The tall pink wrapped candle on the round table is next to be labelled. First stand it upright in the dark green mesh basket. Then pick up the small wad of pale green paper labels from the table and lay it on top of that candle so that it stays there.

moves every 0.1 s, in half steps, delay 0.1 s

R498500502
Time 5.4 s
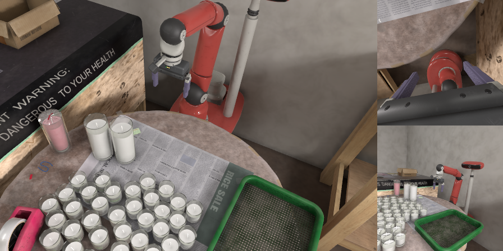C548 R495673448500600500409500542110e535637522

R498494502
R500480500e500482500
R500464500e500464500
R498454500e500454500
R498458502e500456500
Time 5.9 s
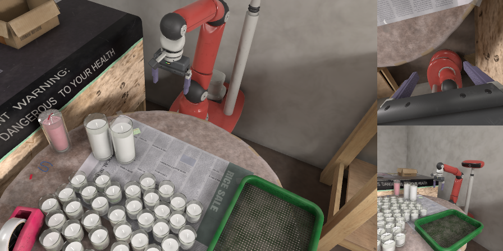C548 R495666448500600500409500542110e535631522

R498468502e502462502
R500484502
hold
hold
hold
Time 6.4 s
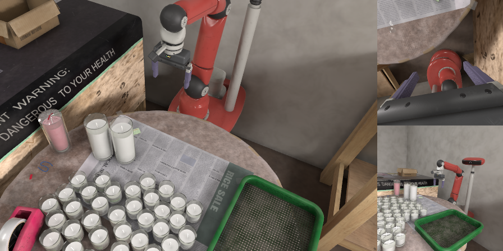C548 R495662448500600500409500542110e535626522

hold
R482496493496498502500
R467492483492494504500
R447488472488490504500
R433484464484488505500
R417480455480486507500
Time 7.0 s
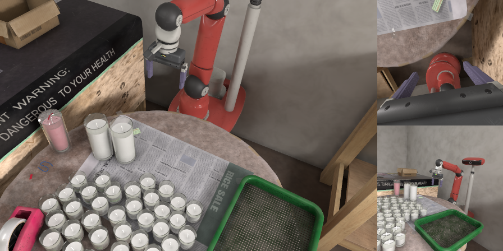C548 R487660444498600494407500538110e531625518

R408478449476484509496
R404478447476484507500
R404476447476484507500
R404476449474484507500
R406476449474484505500
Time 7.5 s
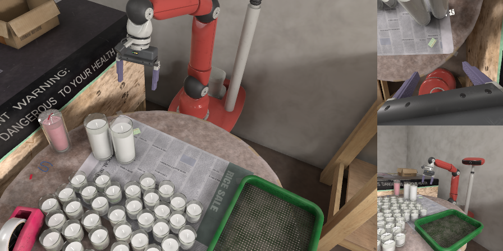C548 R463655431493596473403500524106e520625508

R406476447474482505500
R406476447474482505494
R406476449474484503500
R408476447474484501500
R408476447472484501500
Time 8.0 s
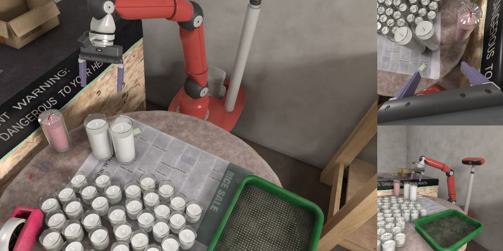C548 R438649417496587451400500508100e502629495

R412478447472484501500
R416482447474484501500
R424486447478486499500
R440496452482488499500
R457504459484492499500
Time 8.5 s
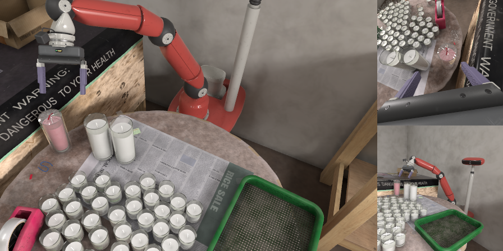C548 R416645403504575434400500494100e477642482

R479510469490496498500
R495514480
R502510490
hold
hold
